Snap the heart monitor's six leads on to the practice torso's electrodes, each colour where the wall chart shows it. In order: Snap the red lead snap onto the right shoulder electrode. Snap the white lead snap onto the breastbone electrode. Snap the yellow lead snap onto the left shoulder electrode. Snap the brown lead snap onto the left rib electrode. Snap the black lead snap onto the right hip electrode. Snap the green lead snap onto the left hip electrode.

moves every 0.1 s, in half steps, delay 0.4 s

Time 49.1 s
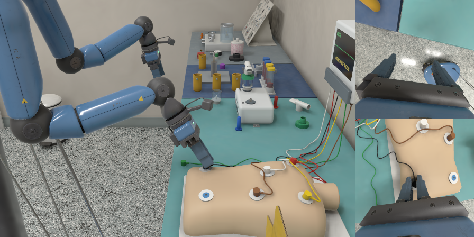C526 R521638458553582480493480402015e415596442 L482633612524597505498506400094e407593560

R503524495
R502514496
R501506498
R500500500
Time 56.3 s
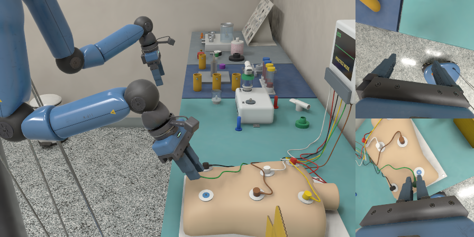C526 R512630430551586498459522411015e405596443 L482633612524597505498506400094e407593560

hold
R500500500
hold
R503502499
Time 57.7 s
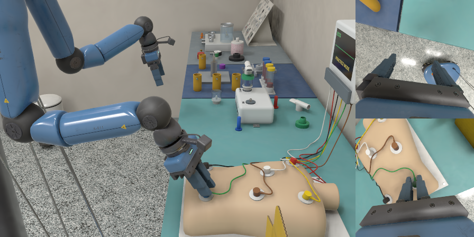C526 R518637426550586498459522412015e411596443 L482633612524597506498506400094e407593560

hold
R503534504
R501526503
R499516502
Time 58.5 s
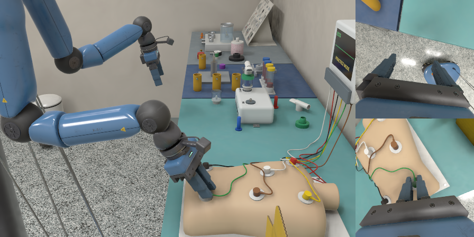C526 R519639427552585497459522411015e411596443 L481633612524597505498506400094e407593560

hold
hold
R500502500500500500530
hold
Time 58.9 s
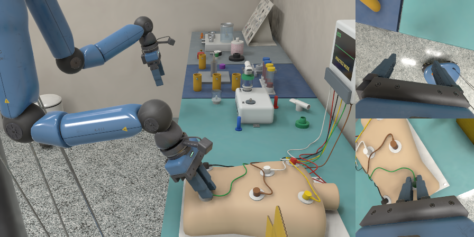C526 R519639427550586497459522412015e411596443 L482633612524597506498506400094e407593560

hold
R500502500
R500500500
hold
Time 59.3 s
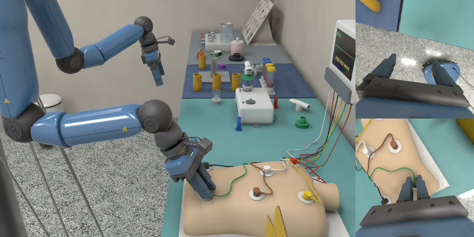C526 R519639426551586498459522412015e411596443 L482633612524597506498506400094e407593560

R500496500
R498492499
R496474496
R493454492
R484434492
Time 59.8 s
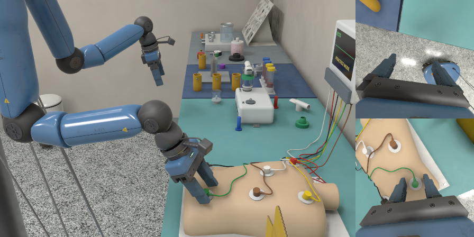C526 R519639426550586498459522412045e411596443 L482633612524597506498506400094e407593560

R469422495
R450424506
R436432515
R434442520
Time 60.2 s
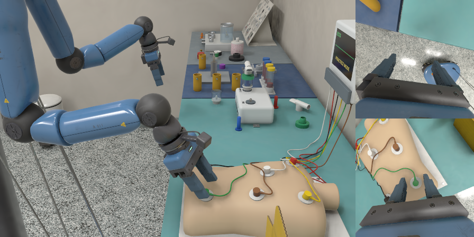C526 R518633426550586498459522412045e411596443 L482633612524597506498506400094e407593560

R438454520
R452466516
R468476511
R487488504
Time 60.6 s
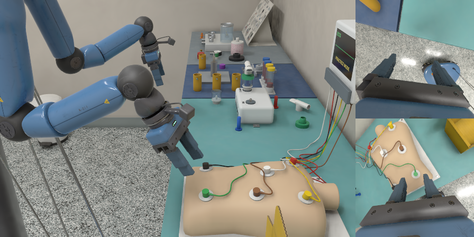C526 R508617426551586497459522412045e405596444 L482633612524597506498506400094e407593560

R497498501
hold
hold
hold
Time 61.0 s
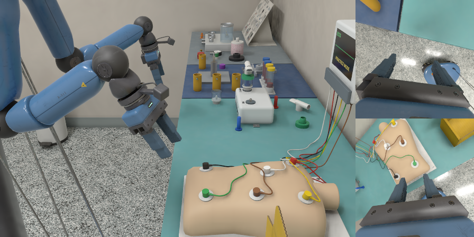C526 R497609430551586497459522412045e397594446 L482633612524597505498506400094e407593560

hold
hold
hold
hold
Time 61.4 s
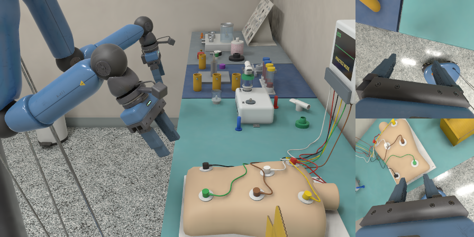C526 R496608430550586498459522412045e397594446 L482633612524597506498506400094e407593560

hold
hold
hold
hold
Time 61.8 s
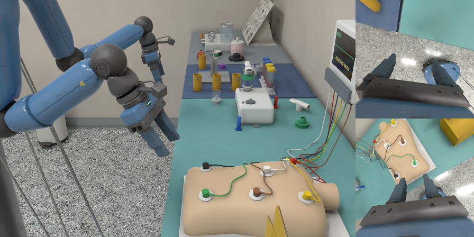C526 R496608430550586498459522412045e397594446 L482633612524597506498506400094e407593560

hold
hold
hold
hold
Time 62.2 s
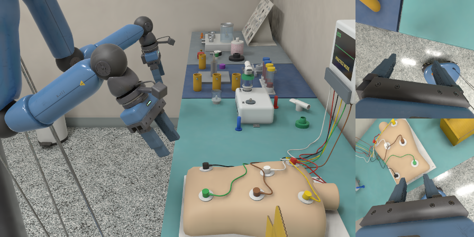C526 R496608430550586498459522412045e397594446 L482633612524597506498506400094e407593560

done
